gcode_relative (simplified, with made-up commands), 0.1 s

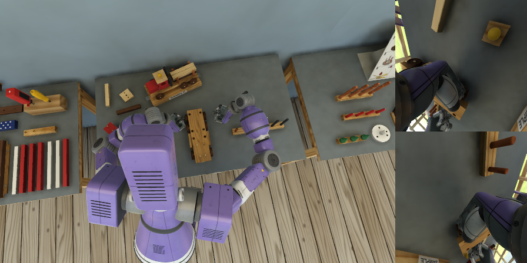R 530 -137 51, 22 85 -47, -63 -25 -74, 0, tips 21 45 81, 18 48 125, 6 44 74, -10 40 66. L 473 19 47, 70 -51 -50, 67 22 70, 0, tips 21 -44 80, 17 -48 125, 6 -44 75, -10 -40 66. Base. Camera 127 -119 1181, 24 4 -97, 15 -99 0

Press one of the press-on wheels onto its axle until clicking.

T1 G91 G1 X-3.4 Y7.7 Z-0.3 A0.1 B0.2 C-0.4 S0.0
